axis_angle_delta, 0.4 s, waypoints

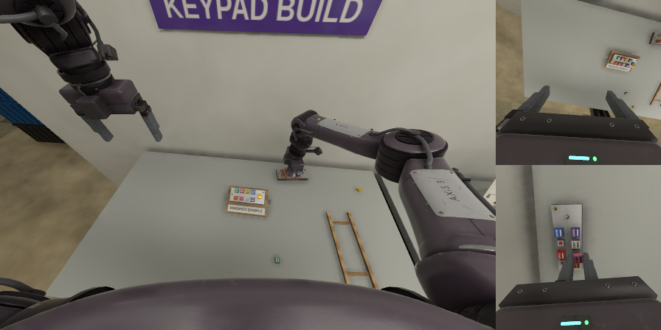R 594 -198 61, -1 0 -100, -100 -8 1, 17. L 432 276 431, 0 0 -100, 0 -100 0, 110. Base. Head 0 51. Camera 133 2 695, 62 0 -78, 0 -100 0

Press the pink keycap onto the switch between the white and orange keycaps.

right position: 0.5 0.3 -1.1; rotation: -0.01 -0.10 -1.00 4.5; gripper: 0.0
left position: -0.1 -0.1 0.0
base: 0.0 0.0 0.0
